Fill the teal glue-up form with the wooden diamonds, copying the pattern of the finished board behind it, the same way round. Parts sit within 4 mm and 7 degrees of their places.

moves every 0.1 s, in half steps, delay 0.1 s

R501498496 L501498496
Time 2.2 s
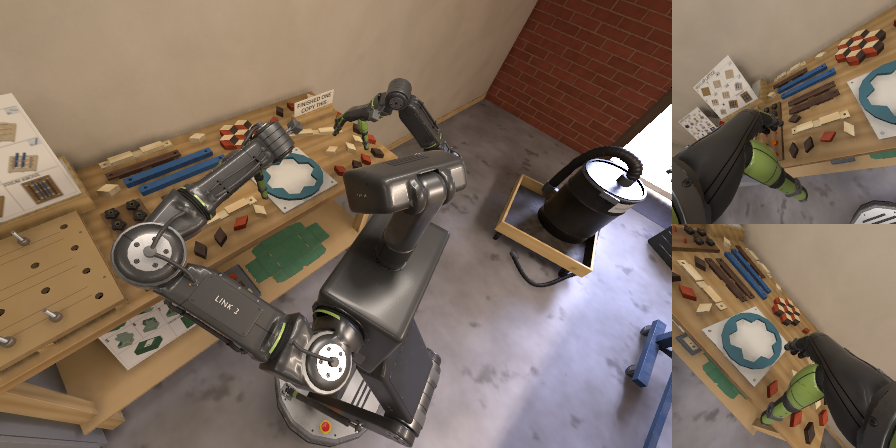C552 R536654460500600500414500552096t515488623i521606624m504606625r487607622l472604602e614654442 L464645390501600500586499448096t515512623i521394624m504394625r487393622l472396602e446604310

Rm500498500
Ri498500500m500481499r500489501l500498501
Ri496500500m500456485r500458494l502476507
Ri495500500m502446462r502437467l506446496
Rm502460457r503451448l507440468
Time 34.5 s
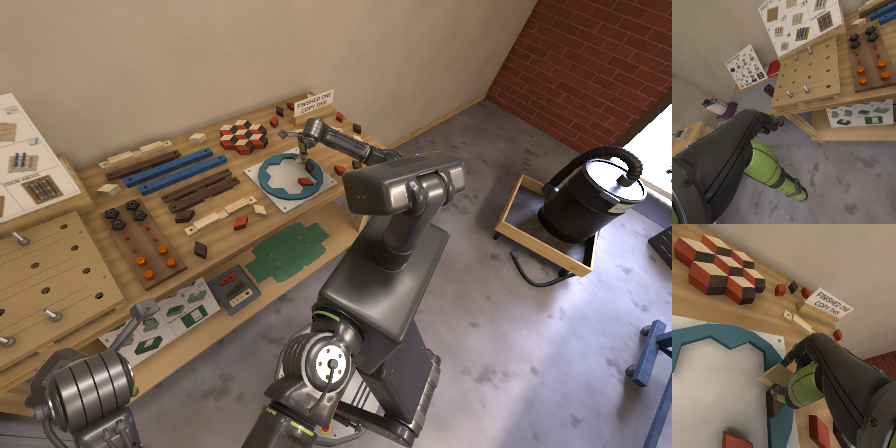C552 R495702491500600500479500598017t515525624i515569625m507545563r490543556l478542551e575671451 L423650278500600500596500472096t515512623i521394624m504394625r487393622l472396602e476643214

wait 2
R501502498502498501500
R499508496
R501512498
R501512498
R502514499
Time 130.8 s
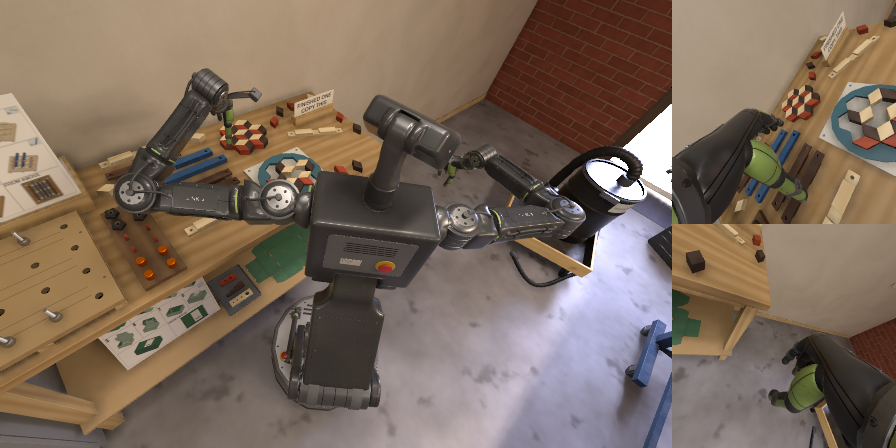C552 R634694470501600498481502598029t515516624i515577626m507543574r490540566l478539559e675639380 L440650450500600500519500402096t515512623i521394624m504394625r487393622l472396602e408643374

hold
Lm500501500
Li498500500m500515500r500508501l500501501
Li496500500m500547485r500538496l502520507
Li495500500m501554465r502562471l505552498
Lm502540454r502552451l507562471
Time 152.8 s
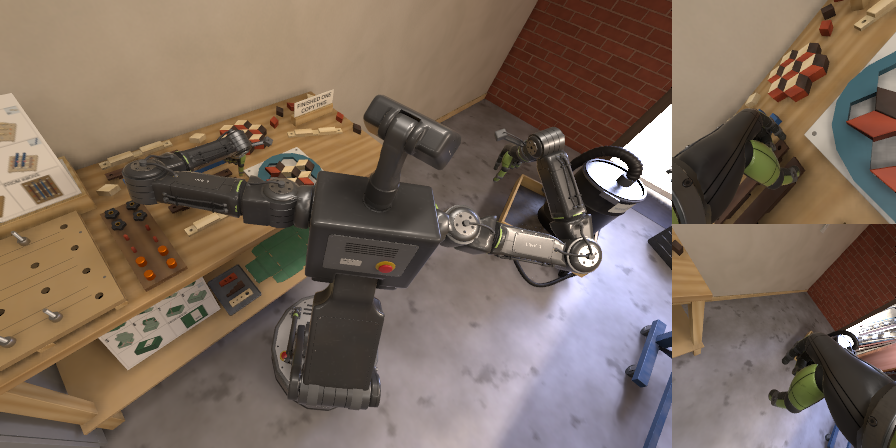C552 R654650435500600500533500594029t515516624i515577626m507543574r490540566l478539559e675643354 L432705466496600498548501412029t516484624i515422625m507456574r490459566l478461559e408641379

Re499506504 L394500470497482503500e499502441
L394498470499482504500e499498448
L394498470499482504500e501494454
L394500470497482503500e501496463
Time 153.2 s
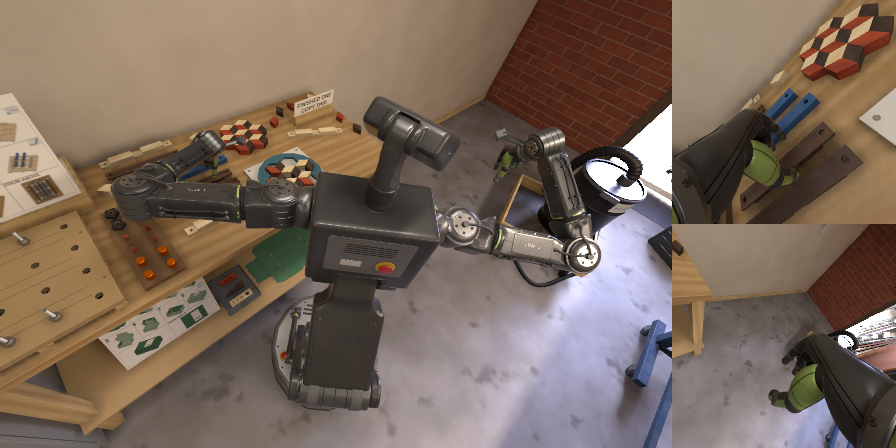C552 R654650435500600500533500595029t515516624i515577626m507543574r490540566l478539559e675644354 L409705459494600496559500419029t516484624i515422625m507456574r490459566l478461559e408641368

L396500471497482503500e500500471
L396500471497482503500e503500478
L394500470497482503500e503500484
L394498470497482503500e500500492
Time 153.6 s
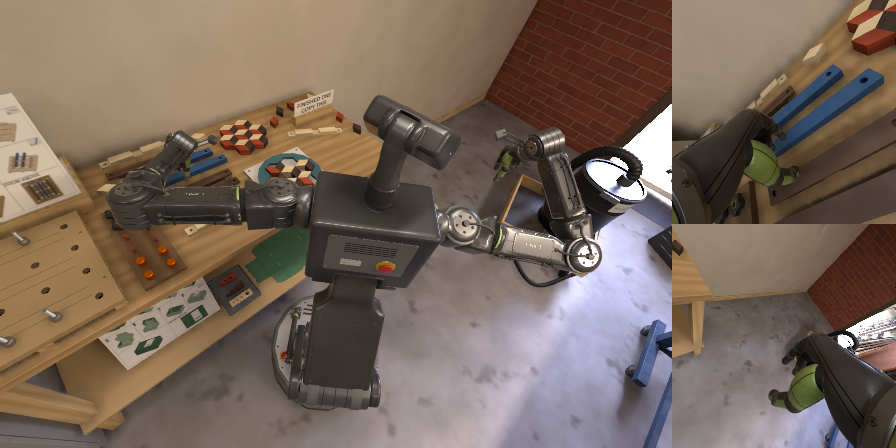C552 R654650435500600500533500594029t515516624i515577626m507543574r490540566l478539559e675644354 L386705452493599493569500428029t516484624i515422625m507456574r490459566l478461559e409641363

L394498470497482503500e501500498
L394500470497482503500
L394500470497482503500
L395498473497482503500
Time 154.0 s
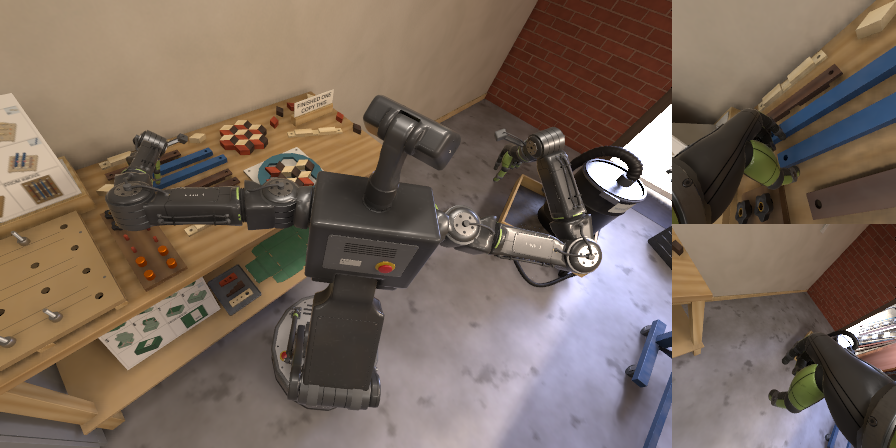C552 R654650435500600500533500594029t515516624i515577626m507543574r490540566l478539559e675644354 L363705445493599489578499438029t516484624i515422625m507456574r490459566l478461559e408641364

L396498471497482503500
L398500471496482505500
L408506474496482505500
L423510479497482503500
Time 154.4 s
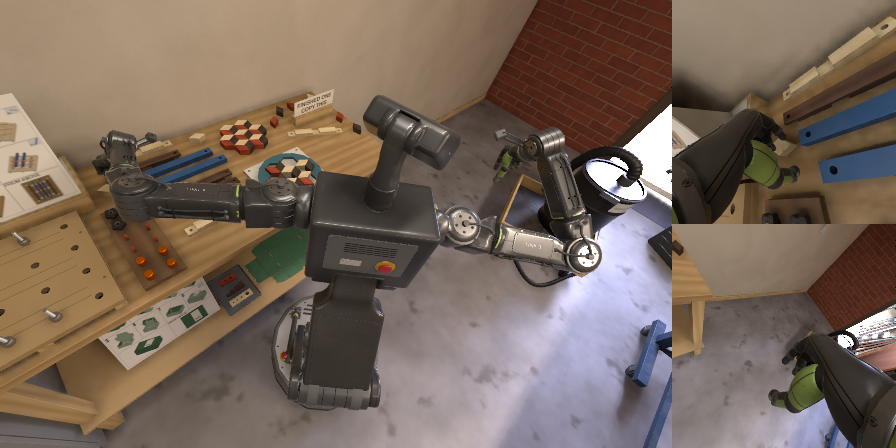C552 R654650435500600500533500594029t515516624i515577626m507543574r490540566l478539559e675644354 L341706439493599486586499449029t516484624i515422625m507456574r490459566l478461559e408641372

L446512486497484503500
L465512491497488503500
L482508497
hold
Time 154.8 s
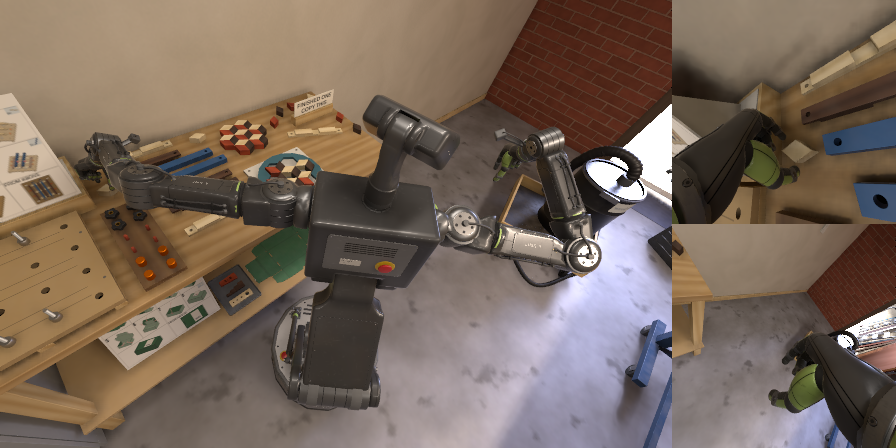C552 R654650435500600500533500594029t515516624i515577626m507543574r490540566l478539559e675644354 L332709436493598484590499457029t516484624i515422625m507456574r490459566l478461559e408642380

hold
hold
L502496501500498500500
hold
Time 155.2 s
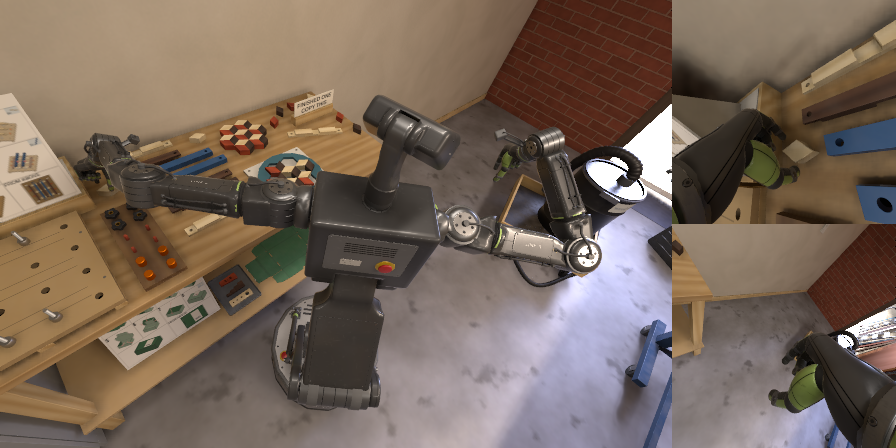C552 R654650435500600500533500594029t515516624i515577626m507543574r490540566l478539559e675644354 L332709436493598483590499457029t516484624i515422625m507456574r490459566l478461559e408642380

hold
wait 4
L504498501
hold
hold
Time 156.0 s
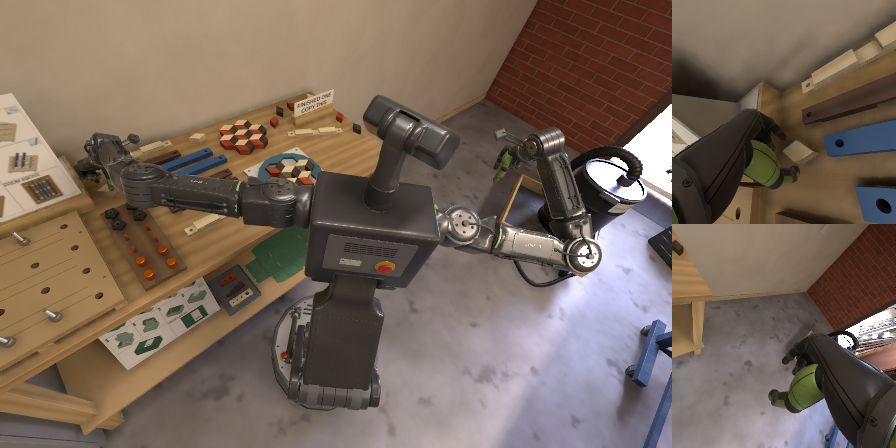C552 R654650435500600500533500594029t515516624i515577626m507543574r490540566l478539559e675644354 L332709437493598483590499457029t516484624i515422625m507456574r490459566l478461559e408642380

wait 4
L501504502
L501510504t500496500i500504500
L501518504t500495500
L501522502i500504500
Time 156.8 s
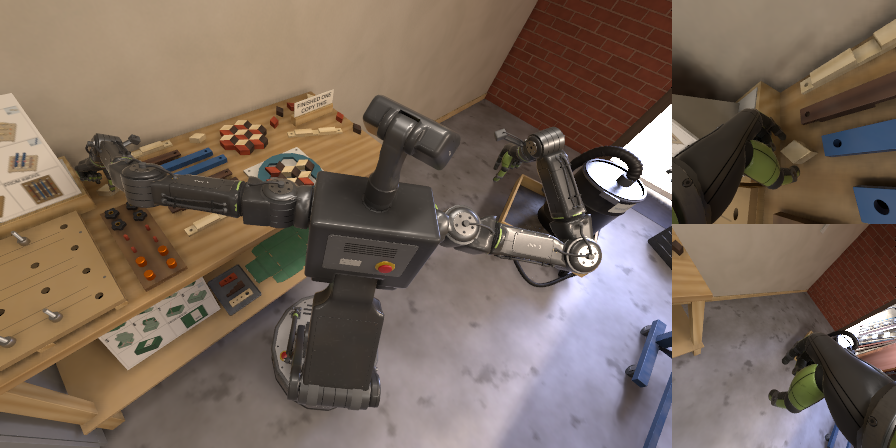C552 R654650435500600500533500594029t515516624i515577626m507543574r490540566l478539559e675644354 L332710437493598483590499457028t516483624i515423625m507456574r490459566l478461559e408642381

L504516501t500496500i500505500
L502508501t500496500i500505500
Lt499496500i499505500
Lt499496500i499504500
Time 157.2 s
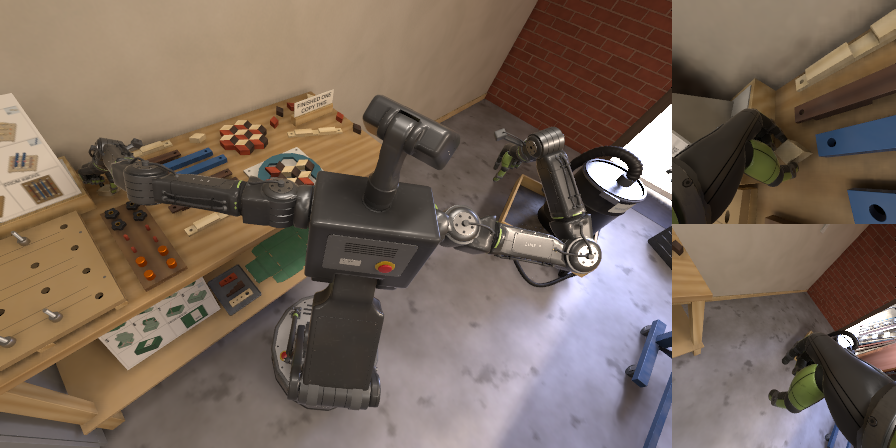C552 R654650435500600500533500594029t515516624i515577626m507543574r490540566l478539559e675644354 L332714437493598483590499457019t516478624i515430626m507456574r490459566l478461559e408643383

Lt500498499i500503499
Lt501493498i502508498m500500498r500500498l501500498
L502494501t501488497i502512497m500500497r500500497
L502484501t501487497i502512497m500500497r500500497l501499497
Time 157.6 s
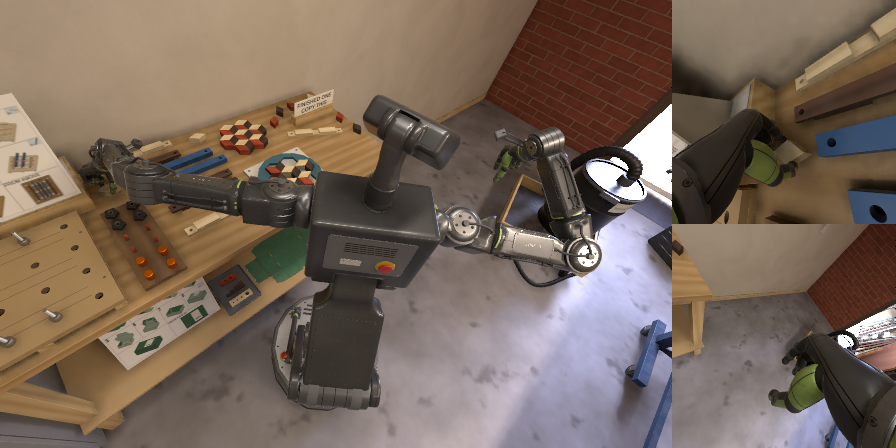C552 R654650435500600500533500594029t515516624i515577626m507543574r490540566l478539559e675644354 L332714437493598483590499457017t515476624i515432625m507456572r490460564l479461558e408643382

L504470501i501512497m500500497r500500497
L510454501m500500497r500500497l501499498
L522444504m500500497r500500497l500500498
L543452509500498500500m500500497r500500497l500500498
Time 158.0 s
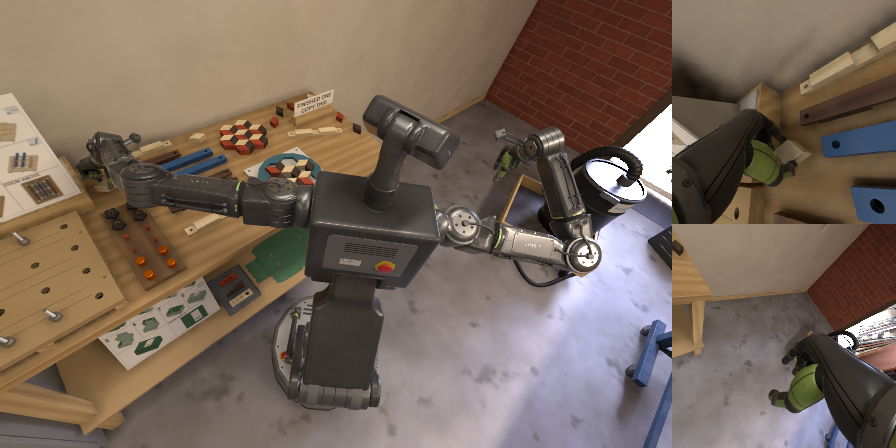C552 R654650435500600500533500594029t515516624i515577626m507543574r490540566l478539559e675644354 L333707438493598484590499457017t515476624i515432625m507456569r490460561l479460555e408642380

L565470513
L588484518500496500500m500500497r500499497l500499498e500502460
L602494522e500504466
L610498525500498500500e499500477
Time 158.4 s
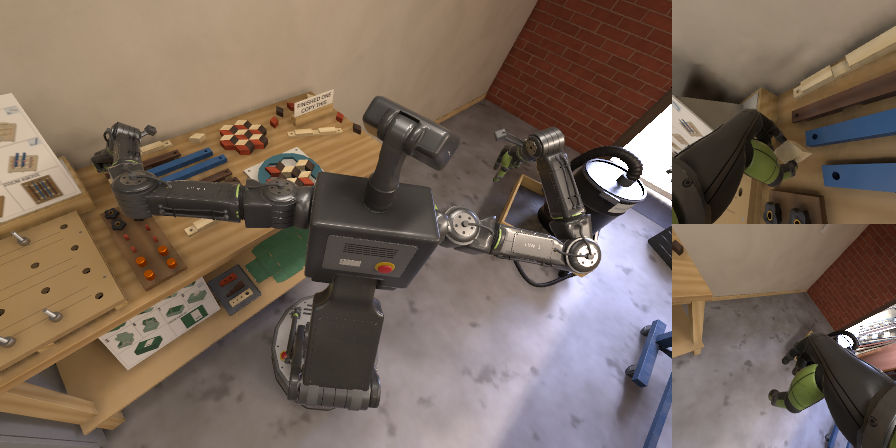C552 R654650435500600500533500595029t515516624i515577626m507543574r490540566l478539559e675644355 L351702441492598484591500459017t515476624i515432625m507456565r490459558l478459553e408641370

L610498525500498500500m500499498r500499499l500499498e499496489
L611500525
L610500525499496498500
L611500525r500499499
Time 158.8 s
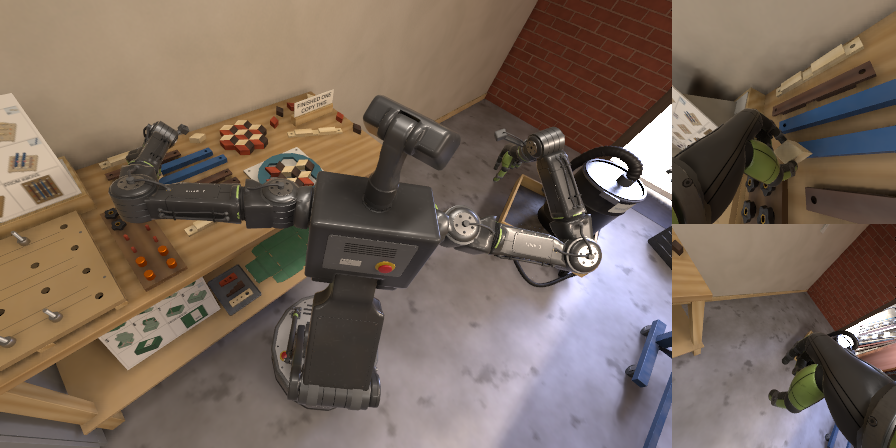C552 R654650435500600500533500594029t515516624i515577626m507543574r490540566l478539559e675644354 L375701446492598484592501461017t515476624i515432625m507455563r490458557l478458551e408641369

L611500525
L610500523501498498500
L610500525501496498500
L610500525498496499500
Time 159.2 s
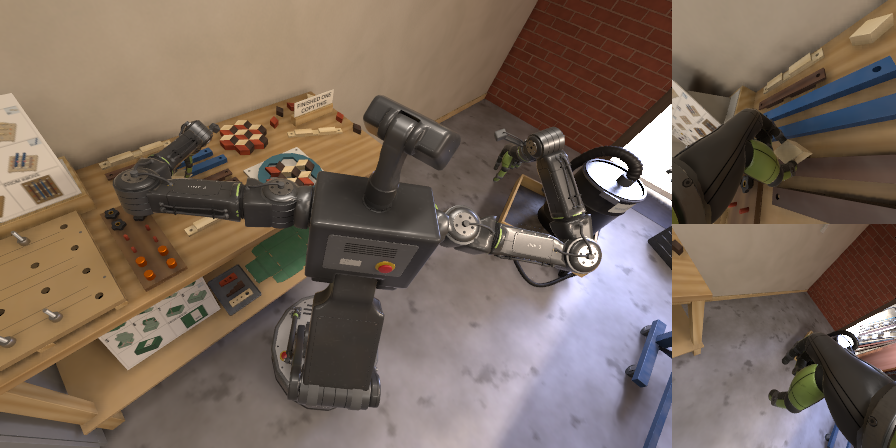C552 R654650435500600500533500594029t515516624i515577626m507543574r490540566l478539559e675644354 L395701451493598484593501462017t515476624i515432625m507455563r490457556l478458551e408641373

L608500524
L608500524498498499500
L610498525501496498500
Re502500501 L610498523e519500583
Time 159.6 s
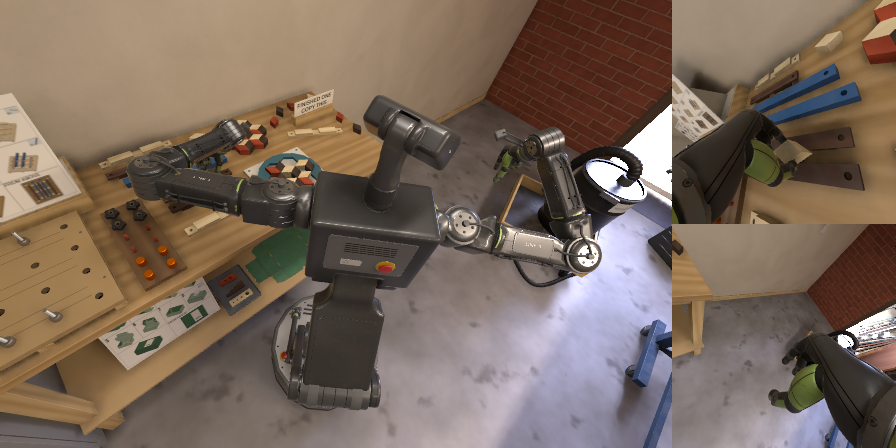C552 R654650435500600500533500594029t515516624i515577626m507543574r490540566l478539559e675644354 L419701456493598483593501464017t515476624i515432625m507455563r490457556l478458551e409642387

L608498522498498499500
L608498524498498499500
L608500522
L608500522501498498500e549502592
